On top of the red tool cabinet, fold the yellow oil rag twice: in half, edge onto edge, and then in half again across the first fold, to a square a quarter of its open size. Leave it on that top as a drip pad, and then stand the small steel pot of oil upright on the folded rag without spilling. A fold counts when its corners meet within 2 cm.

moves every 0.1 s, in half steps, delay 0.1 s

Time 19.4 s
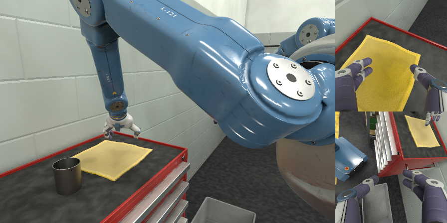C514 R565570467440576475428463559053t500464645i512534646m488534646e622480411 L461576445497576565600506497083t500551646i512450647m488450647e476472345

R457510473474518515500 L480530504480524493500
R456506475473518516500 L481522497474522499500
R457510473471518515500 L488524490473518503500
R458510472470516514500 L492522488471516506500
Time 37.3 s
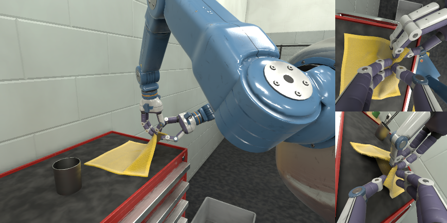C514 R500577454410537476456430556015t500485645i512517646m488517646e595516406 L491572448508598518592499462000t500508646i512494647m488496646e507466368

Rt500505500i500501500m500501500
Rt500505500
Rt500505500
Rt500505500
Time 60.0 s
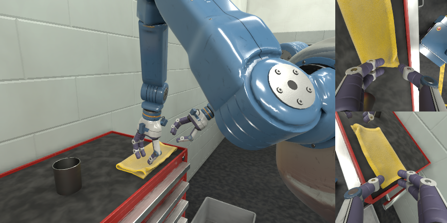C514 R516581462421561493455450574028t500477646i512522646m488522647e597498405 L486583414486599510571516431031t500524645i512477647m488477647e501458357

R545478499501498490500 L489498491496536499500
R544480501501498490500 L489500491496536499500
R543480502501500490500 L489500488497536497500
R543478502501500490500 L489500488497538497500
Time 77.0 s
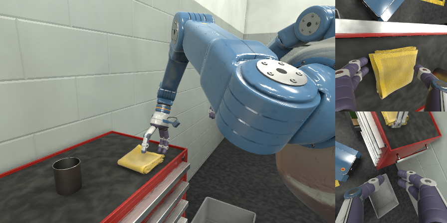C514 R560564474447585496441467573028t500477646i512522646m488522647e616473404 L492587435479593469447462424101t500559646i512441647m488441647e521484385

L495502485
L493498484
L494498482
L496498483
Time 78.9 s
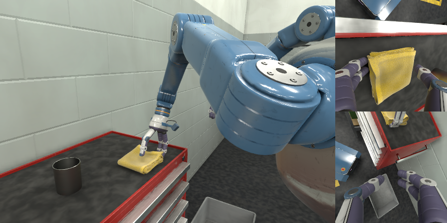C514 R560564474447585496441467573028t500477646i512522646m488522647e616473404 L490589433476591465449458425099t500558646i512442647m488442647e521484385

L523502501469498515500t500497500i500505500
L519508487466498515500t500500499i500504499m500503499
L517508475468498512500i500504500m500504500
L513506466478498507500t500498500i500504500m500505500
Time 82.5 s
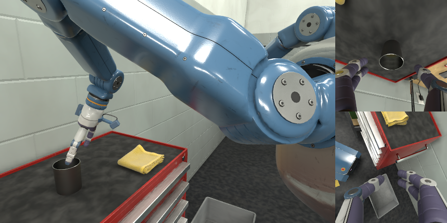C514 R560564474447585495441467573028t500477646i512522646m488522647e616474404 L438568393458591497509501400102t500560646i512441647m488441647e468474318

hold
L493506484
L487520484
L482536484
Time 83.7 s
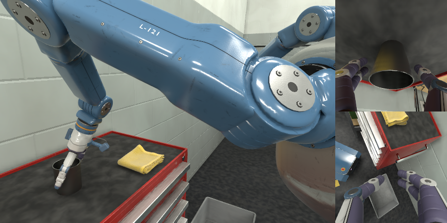C514 R560564474447585495441467573028t500477646i512522646m488522647e616474404 L429586392458591497509500400102t500560646i512441647m488441647e464481326

hold
Lt500498500i500501500m500501500
Lt500493500i500505500m500504500
hold
Lt500496500i500505500m500505500
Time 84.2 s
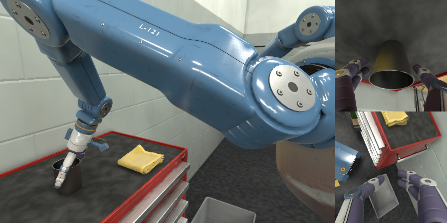C514 R560564474447585495441467573028t500477646i512522646m488522647e616474404 L429586392458591497509501400096t500556646i512444647m488443647e464482326

Li500505500m500505500
Li500505500m500505500
Lt500504500i500505500m500505500
Li500505500m500505500
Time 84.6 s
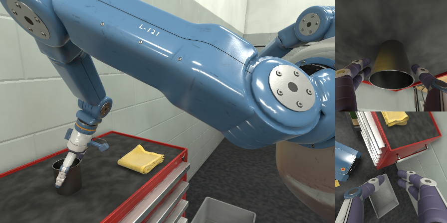C514 R560564474447585495441467573028t500477646i512522646m488522647e616474404 L429586392458591497509501400088t500555646i512450647m488449647e464482326

Li500505500m500505500
Li500505500m500505500
Li500505500m500505500
Li500505500m500505500
Li500505500m500505500
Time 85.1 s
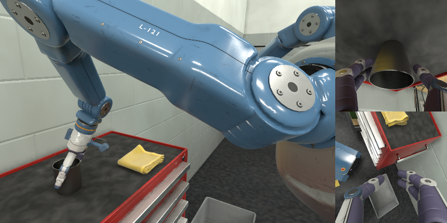C514 R560564474447585495441467573028t500477646i512522646m488522647e616474404 L429586392458591497509501400086t500558646i512456647m488455647e464482326

Li500505500m500505500
Li500501500m500505500
Lm500505500
Li500499500m500505500
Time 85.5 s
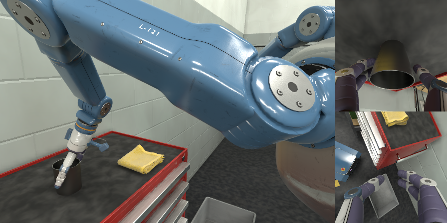C514 R560564474447585495441467573028t500477646i512522646m488522647e616474404 L429586392458591497509501400081t500558646i512459647m488460647e464482326

Lt500497500i500501500m500501500
Lt500485500i500506499m500505499
Lt500475499i500514498m500513498
Lt500467496i500521497m500520496
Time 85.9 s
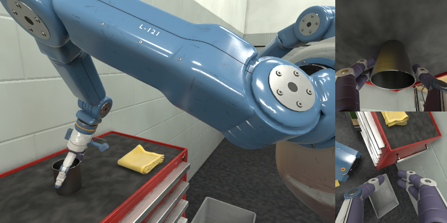C514 R560564474447585495441467573028t500477646i512522646m488522647e616474404 L429586392458591497509501400076t500554646i512460646m488463647e464482326

Lt500472495i500520496m500520495
Lt500469494i500524495m500524494
Li500525495
hold
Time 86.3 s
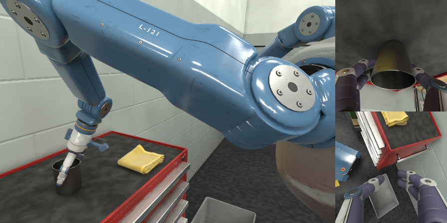C514 R560564474447585495441467573028t500477646i512522646m488522647e616474404 L429586392458591497509501400065t500546645i512463646m488465646e464482326

hold
L500484484
L500472484
L502454483
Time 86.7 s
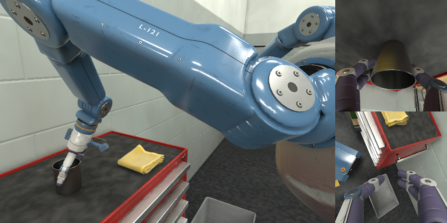C514 R560564474447585495441467573028t500477646i512522646m488522647e616474404 L429585392458591497509501400064t500546645i512463646m488465646e464482325

L505442485
L517438496
L532442509
L547462522
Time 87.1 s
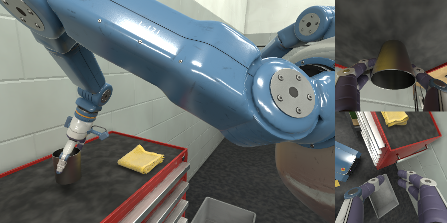C514 R560564474447585495441467573028t500477646i512522646m488522647e616474404 L430575393458591497509501400064t500546645i512463646m488465646e466478322

L556480533
L558492537
L560496538501500498500
L560496538
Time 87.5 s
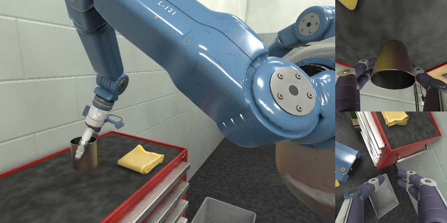C514 R560564474447585495441467573028t500477646i512522646m488522647e616473404 L441570401458590496509500400064t500546645i512463646m488465646e476467335

L558494537
L558494537
L560496541
L559496542
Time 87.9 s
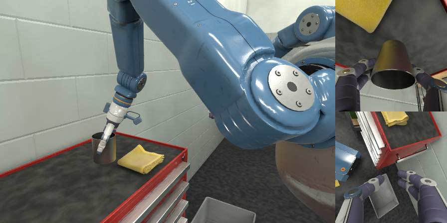C514 R560564474447585496441467573028t500477646i512522646m488522647e616473404 L453570411458591497509500400064t500546645i512463646m488465646e491461349

L560496541
L560494541
L560494541
L559496542
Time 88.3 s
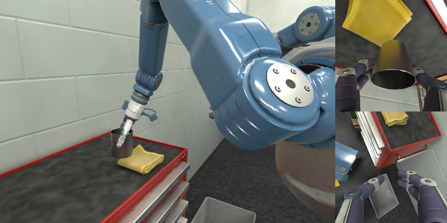C514 R560564474447585495441467573028t500477646i512522646m488522647e616473404 L466570421458591496509500400064t500546645i512463646m488465646e507459361

L555502540
L546514532
L534524522
L518526510
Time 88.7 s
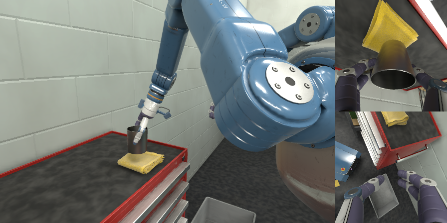C514 R560564474447585495441467573028t500477646i512522646m488522647e616473404 L477571430458591496509500400064t500546645i512463646m488465646e519462370

L507522501
L501512496
hold
hold
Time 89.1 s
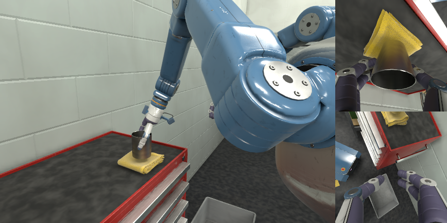C514 R560564474447585495441467573028t500477646i512522646m488522647e616473404 L480577432458591496509500400064t500546645i512463646m488465646e521465373

hold
L501494496502500501500
L501496496
L501500496
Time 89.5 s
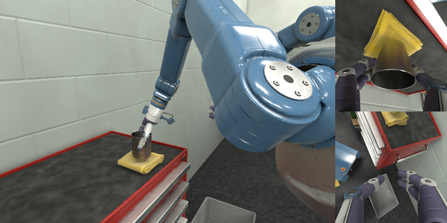C514 R560564474447585495441467573028t500477646i512522646m488522647e616473404 L480576432458591497509501400064t500546645i512463646m488465646e521465373

L502506494
L502508494
L500508494
L500506494
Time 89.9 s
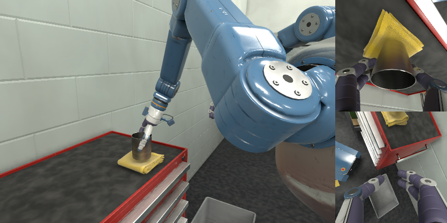C514 R560564474447585495441467573028t500477646i512522646m488522647e616474404 L480578432458591497509501400064t500546645i512463646m488465646e521466374

L501506496
L501508496
L501508496
L501506496
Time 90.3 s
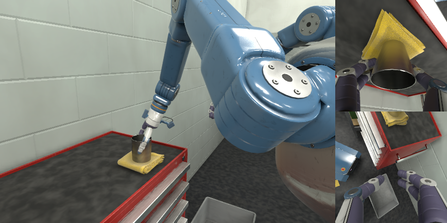C514 R560564474447585495441467573028t500477646i512522646m488522647e616473404 L480581432458591497509501400064t500546645i512463646m488465646e521467375

L501508496
L501510496
L501496496
hold
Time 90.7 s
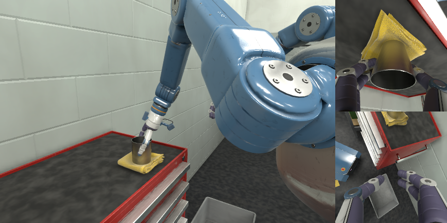C514 R560564474447585496441467573028t500477646i512522646m488522647e616473404 L480582432458591497509501400064t500546645i512463646m488465646e521469376

hold
hold
hold
hold
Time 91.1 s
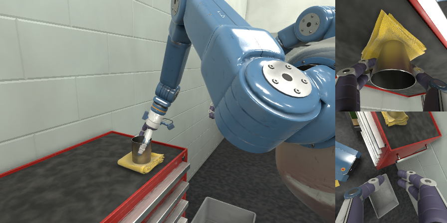C514 R560564474447585495441467573028t500477646i512522646m488522647e616474404 L480582432458591497509501400064t500546645i512463646m488465646e521468375

L502496494
hold
hold
hold
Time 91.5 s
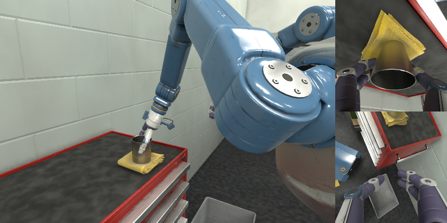C514 R560564474447585495441467573028t500477646i512522646m488522647e616474404 L480582432458591497509501400064t500546645i512463646m488465646e521468375

L500500494t500473495i500523495m500522495
Lt500488499i500510498m500510498
Lt500501500i500499500m500499500
L501498496t500502500i500497500m500497500
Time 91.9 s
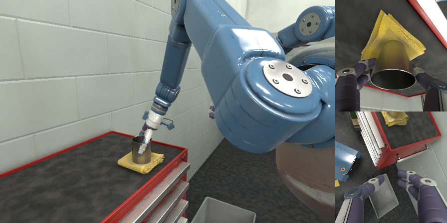C514 R560564474447585495441467573028t500477646i512522646m488522647e616473404 L480582432458591497509501400065t500546645i512463646m488465646e521468375

Lt500504500i500496500m500496500
Lt500512500i500484500m500482500
Lt500515500i500481500m500478500
Lt500508500i500486500m500484500
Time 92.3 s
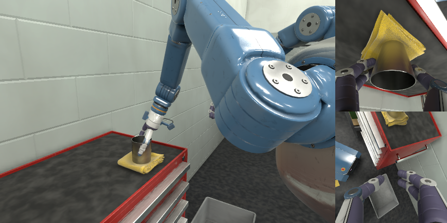C514 R560564474447585495441467573028t500477646i512522646m488522647e616474404 L480582432458591497509501400076t500551645i512457646m488459646e521468375

Lt500501500i500494500
Lt500497500i500499500m500499500
hold
hold
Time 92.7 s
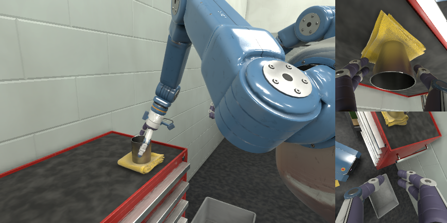C514 R560564474447585495441467573028t500477646i512522646m488522647e616474404 L480582432458591497509501400098t500558645i512443647m488443647e521468375

hold
hold
L508480497
L518458497
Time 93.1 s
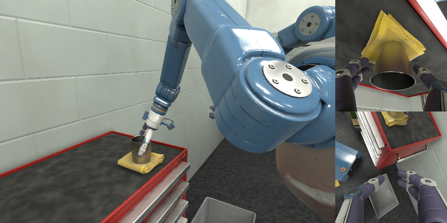C514 R560564474447585495441467573028t500477646i512522646m488522647e616474404 L480582432458591497509501400097t500558645i512443647m488443647e521468375

L528436498
L538420496
L545410494498500496500
L549412489498500490500
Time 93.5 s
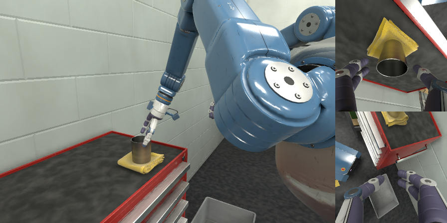C514 R560564474447585495441467573028t500477646i512522646m488522647e616474404 L485570432458591497509501400097t500558645i512443647m488443647e528461371

L548420481496500486500
L548428475494498482500
L539444476494498482500
L528460482496500486500
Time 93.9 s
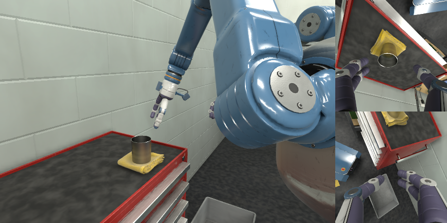C514 R560564474447585495441467573028t500477646i512522646m488522647e616474404 L496553429466594495510498400097t500558645i512443647m488443647e535452362

L515480489
L507492495500500497500
hold
hold
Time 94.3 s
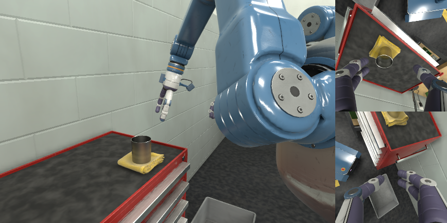C514 R560564474447585495441467573028t500477646i512522646m488522647e616474404 L499548427472596493509496401097t500558645i512443647m488443647e536450358

hold
hold
hold
hold
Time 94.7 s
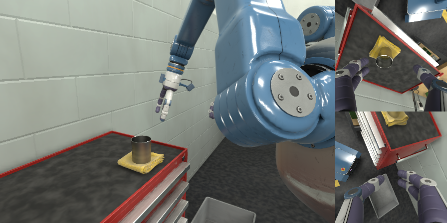C514 R560564474447585495441467573028t500477646i512522646m488522647e616474404 L499548427472596493510496401097t500558645i512443647m488443647e536450358

hold
hold
hold
hold
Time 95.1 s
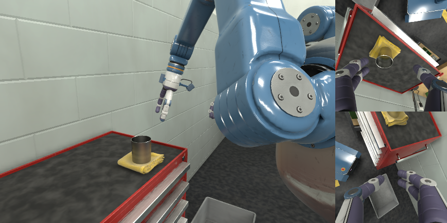C514 R560564474447585495441467573028t500477646i512522646m488522647e616474404 L499548427472596493510496401097t500558645i512443647m488443647e536450358

done
